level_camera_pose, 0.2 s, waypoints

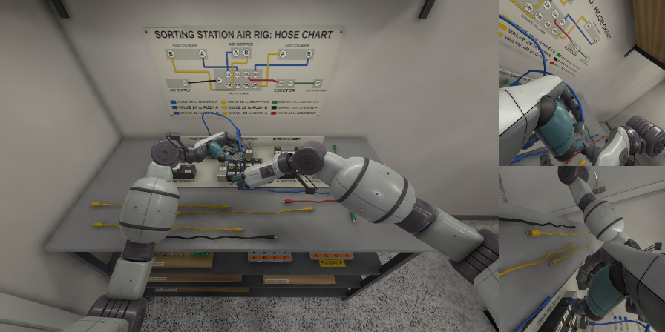R -5 539 475, -34 73 59, -91 -8 -41, 34, tips 21 31 153, 33 85 154, 9 85 154. L -13 440 495, 92 21 -33, -34 0 -94, 0, tips 24 -45 133, 28 -65 135, 9 -56 79. Base. Head 0 45. Camera 665, 0 71 71, 100 0 0
R499635369466573559409492459034t500500500i500500500m500500500 L497610374592521467466500406000t500500500i500500500m500500500 B500500500 E500500

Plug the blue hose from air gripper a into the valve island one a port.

R493641379466573560409492459035i500501500m500500499 L497610374592521466466498406001t503477487i505521486
